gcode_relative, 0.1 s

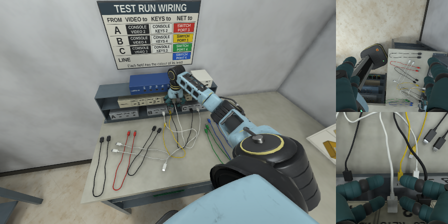R 538 -433 135, 2 -1 -100, 49 87 0, 20, tips 19 -18 109, 19 18 109, -19 19 109, -19 -19 109. L 500 277 574, 0 0 -100, 91 -43 0, 112, tips 19 66 131, 19 -66 131, -19 -66 131, -19 66 131. Base. Head -38 45. Camera 118 -51 647, 56 -44 -71, -62 -79 0

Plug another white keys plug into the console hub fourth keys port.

T1 G91 G1 X-6.9 Y3.7 Z6.1 A0.0 B0.0 C0.0 S25.8
T1 M100 (thumb) 0.0 -1.6 0.0
T1 M100 (index) 0.0 1.6 -0.1
T1 M100 (middle) 0.0 1.1 0.0
T1 M100 (ring) 0.0 -1.4 -0.4
